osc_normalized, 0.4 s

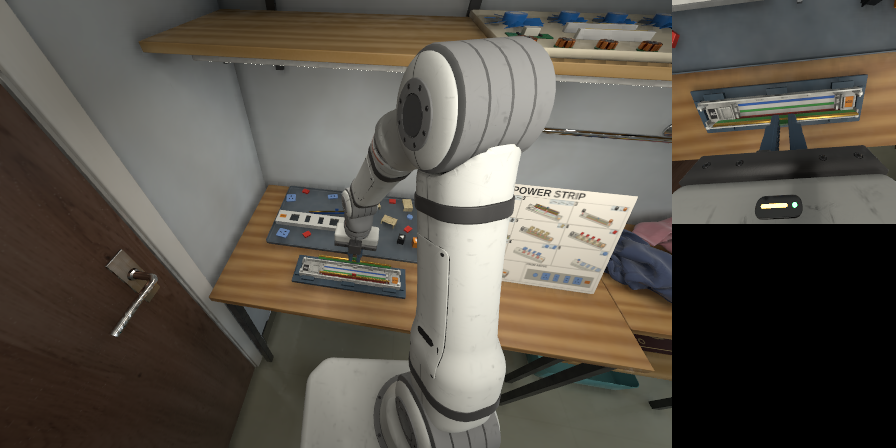R 439 115 102, 1 0 -100, -13 -99 0, 12. Base. Camera 2 153 726, 67 2 -74, 4 -100 0

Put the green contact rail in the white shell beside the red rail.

[-0.032, -0.006, -0.191, 0.000, 0.000, 0.000, 1.00, 0.000, 0.000, 0.000]
